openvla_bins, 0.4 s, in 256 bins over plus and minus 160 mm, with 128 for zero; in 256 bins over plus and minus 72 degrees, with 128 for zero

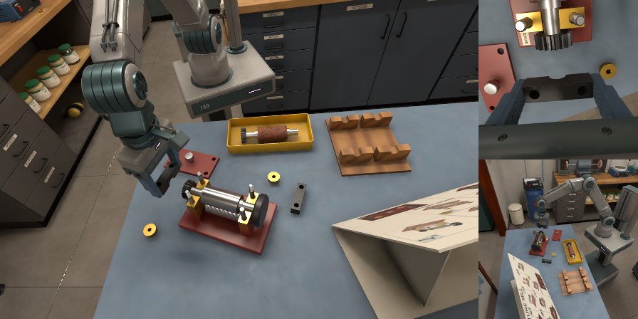R -155 36 550, 11 63 77, -37 75 -56, 71. Camera 548, -12 -62 -77

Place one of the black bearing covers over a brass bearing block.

164 121 96 128 128 128 143
